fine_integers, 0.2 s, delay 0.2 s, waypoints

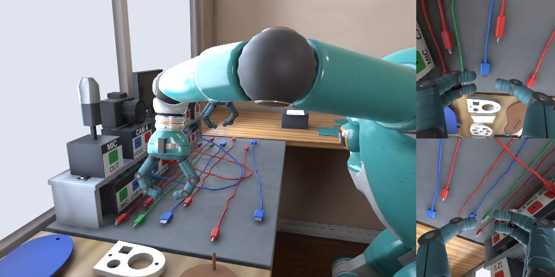R 555 -186 96, 12 -15 -98, 81 59 1, 25, tips 0 -22 130, 12 20 131, -12 20 130. L 553 292 50, 1 19 -98, -100 0 -1, 28, tips 0 23 129, 12 -22 130, -12 -22 131. Base. Camera 308 833 346, 26 -93 -27, -96 -27 -1
55478,-18556,9585,13401,26427,-1224,2512,0,-2207,12967,1152,1990,13061,-1151,2039,13034,55261,29190,5013,-21172,21172,1945,2814,0,2313,12925,1152,-2217,13042,-1151,-2205,13052,0,0,0

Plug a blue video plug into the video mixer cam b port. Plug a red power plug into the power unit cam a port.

54467,-26104,7585,17275,24223,-1736,2630,0,-2202,12920,1151,2044,13021,-1151,2105,13119,55211,29215,5096,-21169,21170,1944,2898,0,2386,12935,1151,-2228,13034,-1151,-2239,13042,-22,-4,-4
